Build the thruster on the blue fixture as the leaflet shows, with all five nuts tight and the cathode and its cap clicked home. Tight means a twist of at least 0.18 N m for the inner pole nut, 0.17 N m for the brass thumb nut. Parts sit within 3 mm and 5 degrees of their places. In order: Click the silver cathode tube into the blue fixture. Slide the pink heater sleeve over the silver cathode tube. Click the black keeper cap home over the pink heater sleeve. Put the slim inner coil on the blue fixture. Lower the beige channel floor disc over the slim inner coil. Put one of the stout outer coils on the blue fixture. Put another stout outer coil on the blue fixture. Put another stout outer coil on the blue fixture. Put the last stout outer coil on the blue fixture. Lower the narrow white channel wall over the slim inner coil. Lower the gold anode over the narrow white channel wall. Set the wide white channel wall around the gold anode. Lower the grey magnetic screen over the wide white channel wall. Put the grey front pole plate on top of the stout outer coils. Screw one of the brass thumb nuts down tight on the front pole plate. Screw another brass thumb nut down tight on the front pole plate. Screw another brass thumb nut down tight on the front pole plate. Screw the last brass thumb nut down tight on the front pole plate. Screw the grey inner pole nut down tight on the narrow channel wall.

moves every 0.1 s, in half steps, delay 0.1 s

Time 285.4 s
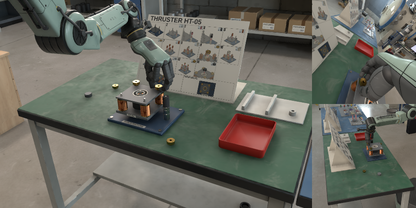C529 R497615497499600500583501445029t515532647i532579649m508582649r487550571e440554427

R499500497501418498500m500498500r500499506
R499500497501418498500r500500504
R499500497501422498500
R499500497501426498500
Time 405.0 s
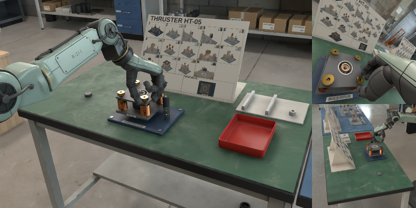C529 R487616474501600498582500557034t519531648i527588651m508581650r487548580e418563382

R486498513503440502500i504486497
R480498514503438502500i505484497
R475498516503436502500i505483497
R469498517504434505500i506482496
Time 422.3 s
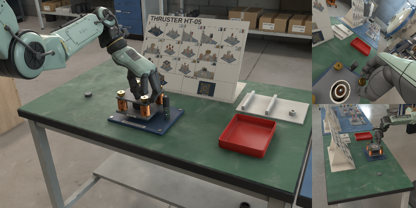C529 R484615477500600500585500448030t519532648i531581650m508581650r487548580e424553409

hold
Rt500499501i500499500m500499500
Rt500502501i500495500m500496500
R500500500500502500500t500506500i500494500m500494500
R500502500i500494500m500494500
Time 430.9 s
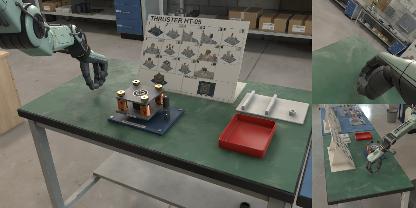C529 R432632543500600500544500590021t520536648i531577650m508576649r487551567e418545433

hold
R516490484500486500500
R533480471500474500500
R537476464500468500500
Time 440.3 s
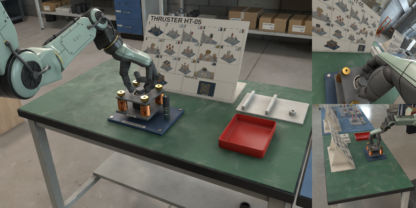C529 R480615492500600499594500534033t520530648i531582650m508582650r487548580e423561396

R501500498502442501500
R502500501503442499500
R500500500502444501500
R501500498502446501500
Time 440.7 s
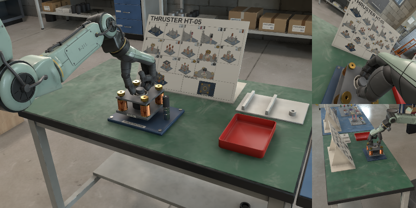C529 R480615492500600499569500572033t520530648i531582650m508582650r487548580e424563390

R503500499502448501500
R503500499500446500500
R502500501500446500500
R502500501502444501500
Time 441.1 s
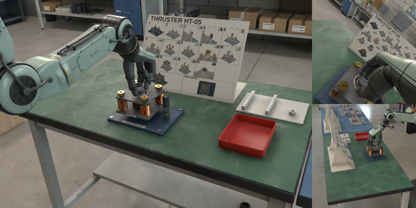C529 R480615492501600499534500594033t520530648i531582650m508582650r487548580e427562391

R501500498501442503500
R503500499499440502500
R503500499499436502500
R503500499499434502500
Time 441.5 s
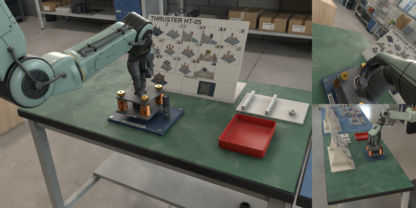C529 R480615492501600500489500599033t520530648i531582650m508582650r487548580e435560397

R502500501499430502500
R502500501499424502500
R502500501499420502500
R502498501497420501500
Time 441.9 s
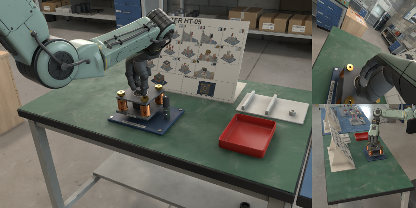C529 R481615492501600501438500579033t520530648i531582650m508582650r487548580e448552409

R502498501497422501500
R502498501497428501500
R500498500497436501500
R500498500497440501500
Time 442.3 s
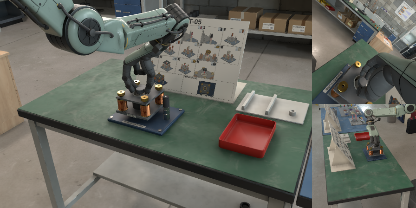C529 R481615492500600501405500533033t520530648i531582650m508582650r487548580e458539424

R500498500500454500500
R500498500500478500500
hold
R498498499
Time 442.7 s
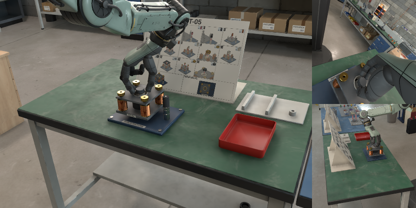C529 R481615492500600501400500506033t520530648i531582650m508582650r487548580e461532431

hold
hold
Rt500503500i500496500m500497500
R500502500498506499500t500504500i500495500m500495500
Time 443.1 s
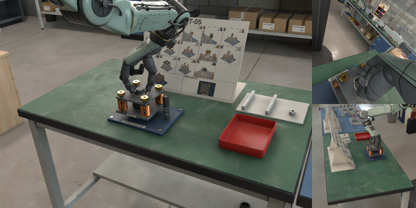C529 R481614492500600500400500506033t520530648i531582650m508582650r487548580e461533431

R500500500500528500500t500504500i500495500
R501500498500550500500t500504500i500495500m500495500
R500500496500560500500t500504500i500495500m500495500
R499500497500566500500i499500500m501500500
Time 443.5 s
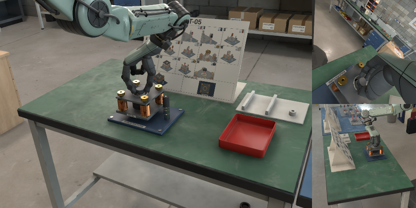C529 R481615492500600499405500532023t520535649i531576650m508578650r487548580e456542421

R498500499502574501500t500503499i499498499m500498499
R500502500503578499500t501509497i499495498m500494497r500500497
R499502497501580498500t502516495i499491497m499490496r500500496
R499500497501580498500t502517495
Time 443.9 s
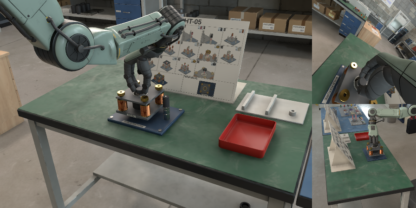C529 R481615492500600499437501578021t519536648i531575650m508577650r487548578e445554406

R498500499503576499500i498491498r500500497
R498500499503572499500t503515496r500500497
R498498499500568500500r500500497
R498498499500562500500r500500497
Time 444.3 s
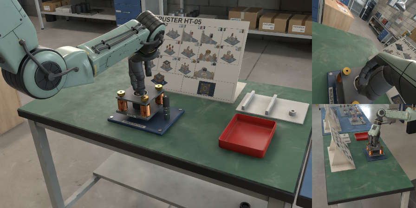C529 R480615492500600500489500599020t519537648i531575650m508577650r487549574e433560395

R498500499501560498500i499491497r500501497
R498500499501558498500
R498500499499556497500t502515496r500501497
R498500499499554497500
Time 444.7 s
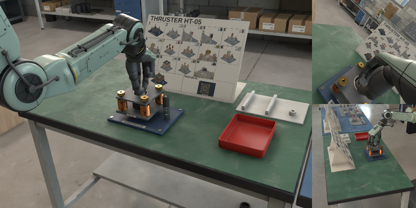C529 R480615492499600500534500594020t520537648i531575650m508577650r487549570e426562390

R498500499500554500500
R498498499500554500500r500502499
R498498499498556499500
R498500499498556499500
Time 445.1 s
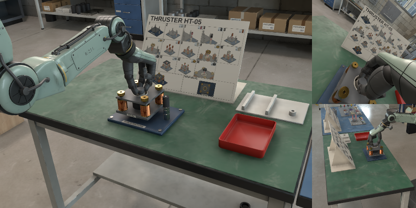C529 R480615492499600500569500572020t520537648i531575650m508577650r487551568e424563391

R498500499498558499500
R498498499498560499500
R497500501498564499500
R497500501498566499500
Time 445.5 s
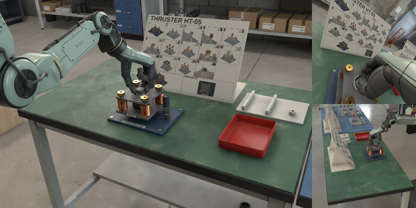C529 R480615492500600501594500535020t520537648i531575650m508577650r487552568e424561398

R497500501498572499500
R499500502497578501500
R499500502497580501500
R499500502497580501500
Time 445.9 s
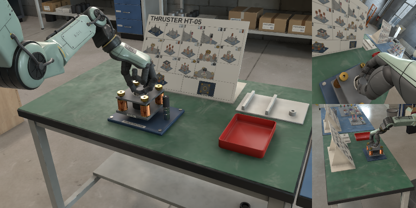C529 R480615493500600501598500479020t520537648i531575650m508577650r487552568e426555414

R500500500497580501500
R500500500497578501500
R500500500497576501500
R500498500499568502500
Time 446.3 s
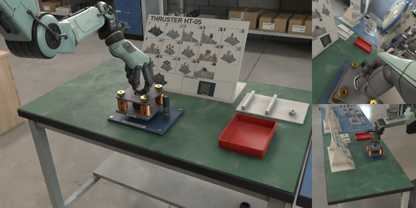C529 R481615493501600501569500428020t520537648i531575650m508577650r487552568e433543432

R500500500499558502500
R500500500499554502500
R498498499499544502500
R498500499499524502500
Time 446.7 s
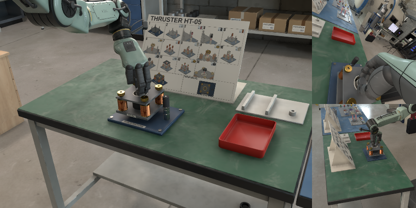C529 R481615493501600500531500405020t521537648i531575650m508576650r487552568e440530445

Rt499514496r499500499
hold
hold
R499500502502498501500t500509497i499495498m500495498
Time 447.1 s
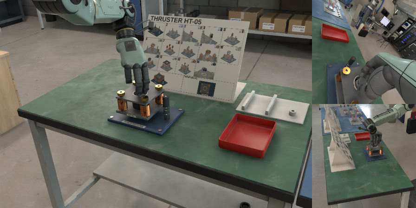C529 R481615493501600500524500403020t521537648i531575650m508576650r486552567e441528446

R497500501500496500500t500502500i500499500m500499500
R498498499500496500500t500499500i500501500m500501500r501500501
R499500502500494500500
R499500502500476500500t500499500i500501500m500501500
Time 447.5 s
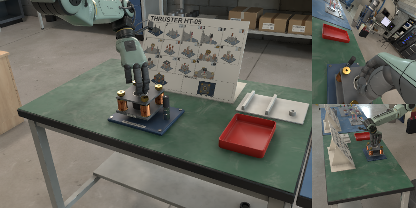C529 R481615493500600500526500404023t521535649i532576650m508577650r486552567e440530445

R497500501500456500500i500501500m500501500
R498500499500446500500t500496500i500503500m500504500
R498500499500438500500t499495500i499506500m500506500r500498504
R500500500501430498500t499496500i499506499m500504500r500499506
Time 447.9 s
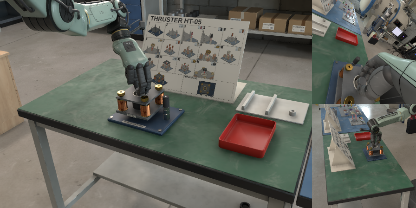C529 R480615493499600499557500418028t521533649i532579650m508580650r487552568e433542434

R501500498501426498500t499498500i499502500m500501500r500499506
R499500497501422498500r500499507
R499500497501418498500
R499498497501418498500r500499504
